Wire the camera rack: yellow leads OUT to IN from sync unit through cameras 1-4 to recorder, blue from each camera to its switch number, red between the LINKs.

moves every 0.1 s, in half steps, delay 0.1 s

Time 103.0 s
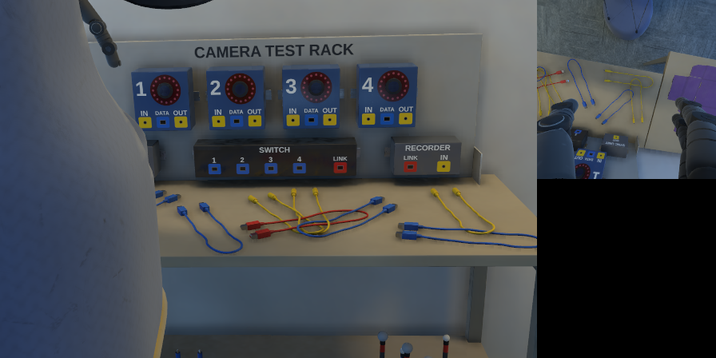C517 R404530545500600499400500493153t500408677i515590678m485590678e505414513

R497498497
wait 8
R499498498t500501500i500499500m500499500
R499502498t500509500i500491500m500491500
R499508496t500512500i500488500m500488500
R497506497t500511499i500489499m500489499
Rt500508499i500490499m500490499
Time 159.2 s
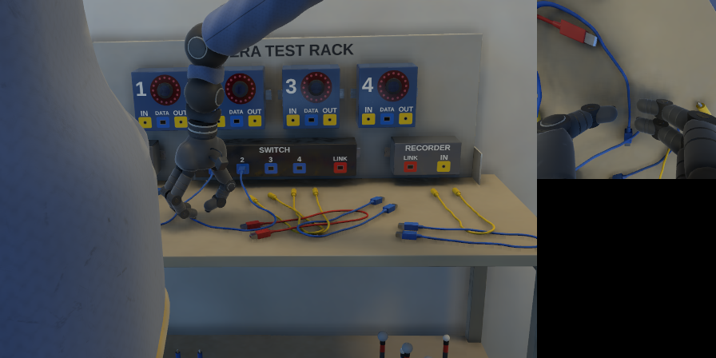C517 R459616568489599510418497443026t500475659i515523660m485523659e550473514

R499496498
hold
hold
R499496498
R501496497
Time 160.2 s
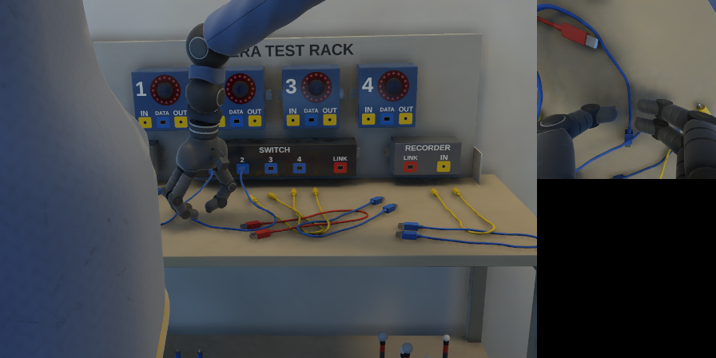C517 R460616568489599510418497443026t500475659i515523660m485523659e551473513

R497506499
R497506499
R499506498
R499506498
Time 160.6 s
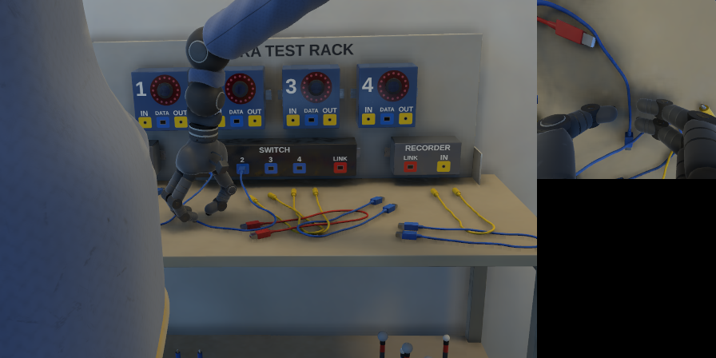C517 R460618568489599510418496443026t500475659i515523660m485523659e550475514

R499506498
R497508497
R497508497
R499508498
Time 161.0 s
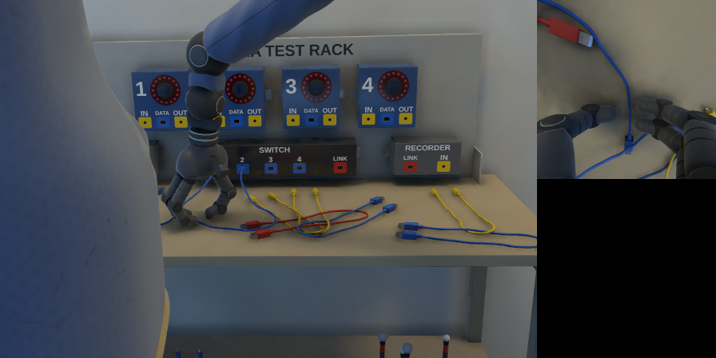C517 R459620568489599510418496443026t500475659i515523660m485523659e550476514

R499506498
R499496498
hold
hold
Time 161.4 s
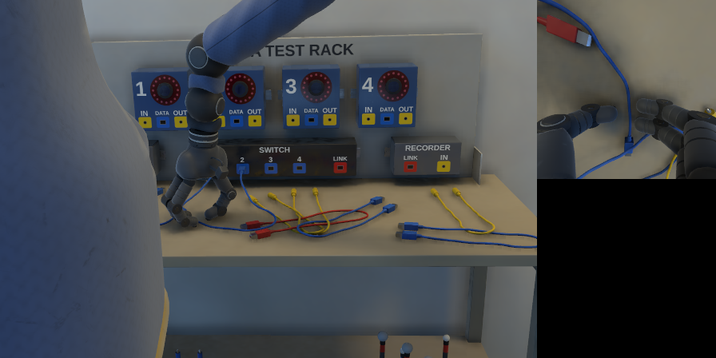C517 R459620568489599510418496444025t500475659i515523660m485523659e550477514

hold
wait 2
R494498502
R490496506
R485496510
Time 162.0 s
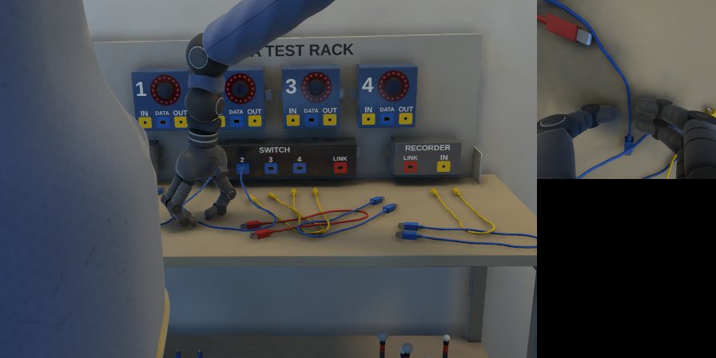C517 R459621569489599510418496443025t500475659i515523660m485523659e550477514

R482498514
R478498515
R479496517
R479496517
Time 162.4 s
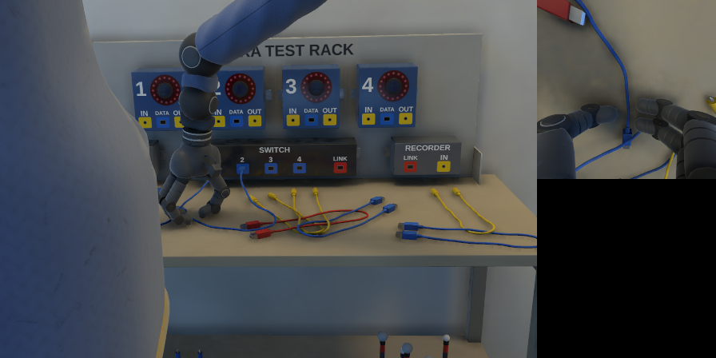C517 R455621572489599510418496443025t500475659i515523660m485523659e546477516

R482496520
R484498519
R484498519
R485496517
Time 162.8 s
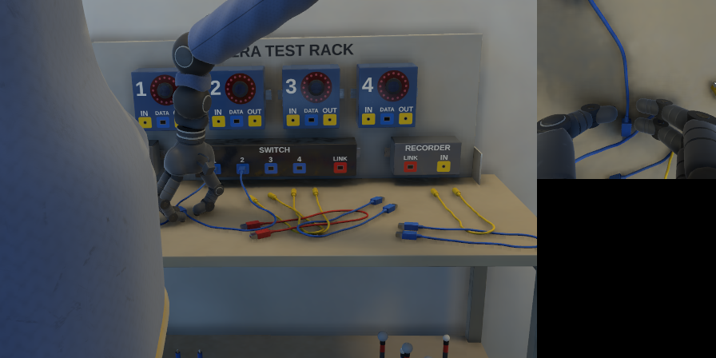C517 R452621576489599510418496443025t500475659i515523660m485523659e542478519

R490496513
R493498505
hold
hold
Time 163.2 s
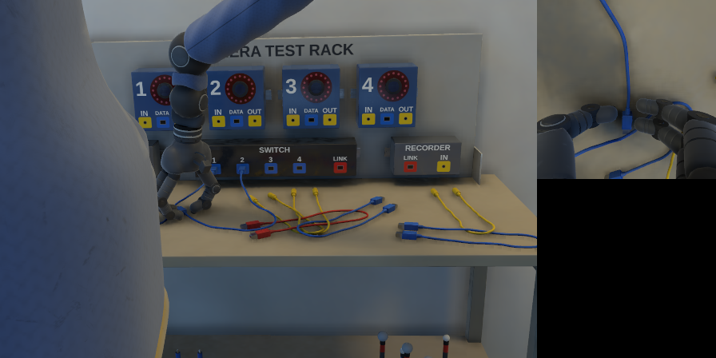C517 R450621579489599510418496443025t500475659i515523660m485523659e539478520

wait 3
Ri500501501
hold
hold
R496498500t500505500i500496501m500496501
R494498502i500495500
R495498504t500505500i500495500m500495500
Rt500503500i500495500m500495500
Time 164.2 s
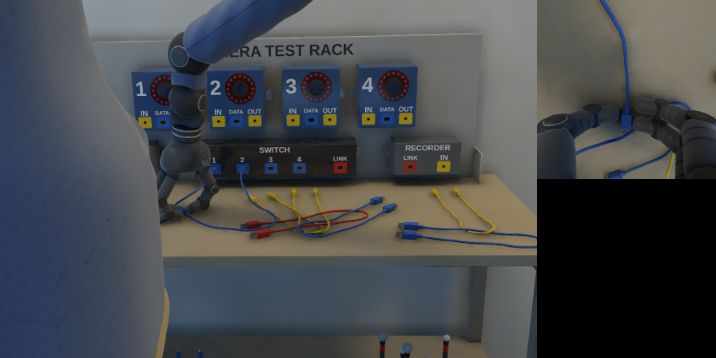C517 R450620579489599510418496443019t500479659i515520660m485520660e539479520

Rt500503500i500495500m500495500
Rt500503500i500495500m500495500
Rt500498500i500495501m500500499
Ri500495500m500501499
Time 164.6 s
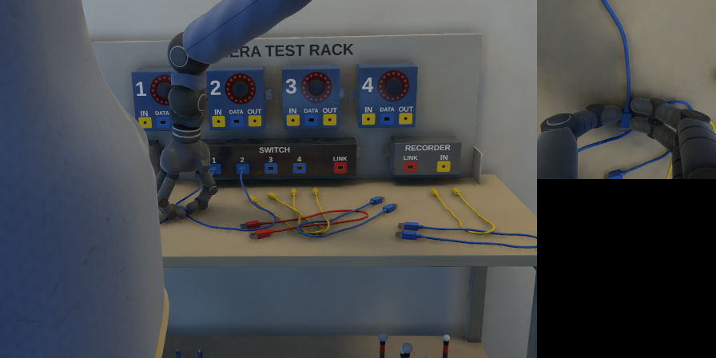C517 R449621580489599510418496443011t500482659i515514660m485516661e539479520

Ri500495500
Ri500495500
Ri500495500
Rt500503499i500499500m500499500
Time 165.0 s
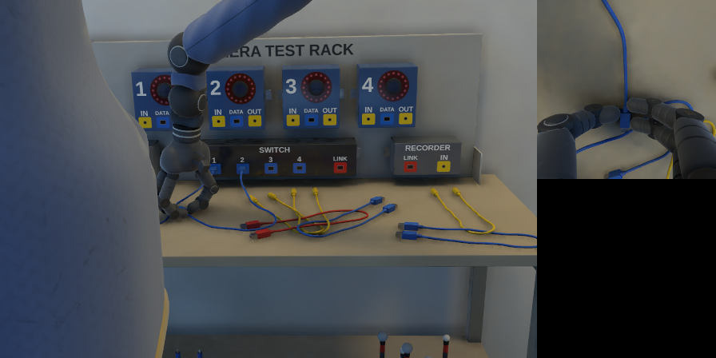C517 R449621580489599510418496444011t500479659i515509660m485517660e539479520

R497500499t500511495i500494496m500493497
Rt500518491i500489493m500487494
Rt500520488i500486491m500484492
R497500497
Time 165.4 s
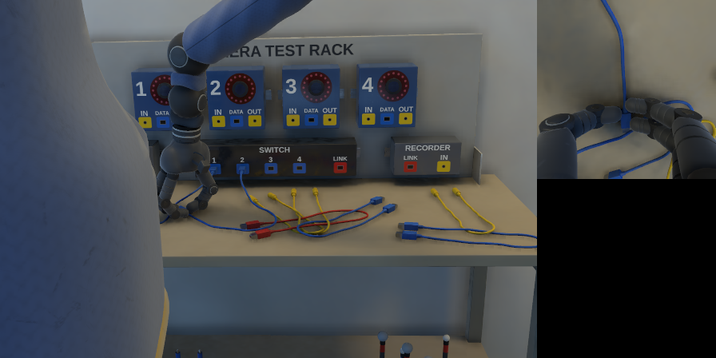C517 R449621580489599510418496444007t500482658i515507659m485516659e538479520

Rt500519488i500485491
hold
R499500498m500485492
hold
R499488496
